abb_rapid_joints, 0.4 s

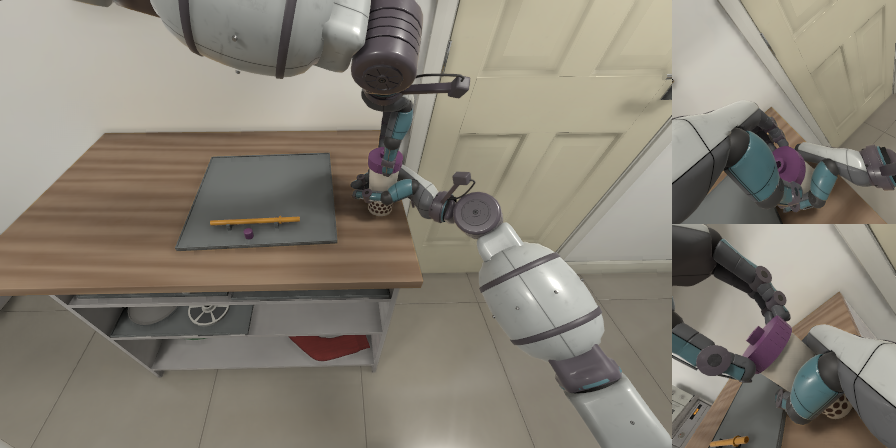R joints 68 22 -43 94 89 -40 37, 735 159 57, -34 92 -21, 94 34 -4, 0, tips 22 44 149, 30 67 151, 6 58 148. L joints 148 39 -118 114 66 -67 87, 754 106 150, -1 1 -100, -99 -11 0, 59, tips 25 -16 153, 30 -95 154, 5 -97 154. Torso joints 374. Camera 230 28 485, 65 24 -72, 34 -94 0
T_ROB_R: MoveAbsJ [67.7,21.7,-42.5,94.3,89.1,-40.3,37.5], vmax, fine, tool0;
T_ROB_R: g_MoveTo 0.0;
T_ROB_R: Set_thumb [22.1,43.8,149.4];
T_ROB_R: Set_index [30.0,67.5,151.1];
T_ROB_R: Set_middle [6.1,57.9,148.4];
T_ROB_L: MoveAbsJ [147.9,39.0,-118.0,113.5,66.3,-67.3,87.1], vmax, fine, tool0;
T_ROB_L: g_MoveTo 59.2;
T_ROB_L: Set_thumb [24.8,-16.2,153.3];
T_ROB_L: Set_index [30.4,-94.9,154.4];
T_ROB_L: Set_middle [4.8,-96.6,154.0];
Set_torso [373.8];

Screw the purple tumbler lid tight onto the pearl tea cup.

T_ROB_R: MoveAbsJ [67.8,21.7,-42.5,94.2,89.6,-40.3,37.1], vmax, fine, tool0;
T_ROB_R: Set_thumb [26.3,70.3,140.0];
T_ROB_R: Set_index [29.0,54.5,146.5];
T_ROB_R: Set_middle [6.1,58.0,148.4];
T_ROB_L: MoveAbsJ [146.3,46.2,-117.0,111.0,79.3,-45.5,40.7], vmax, fine, tool0;
T_ROB_L: g_MoveTo 42.2;
T_ROB_L: Set_thumb [21.8,-56.4,143.5];
T_ROB_L: Set_index [29.8,-69.3,149.3];
T_ROB_L: Set_middle [6.4,-82.4,151.1];
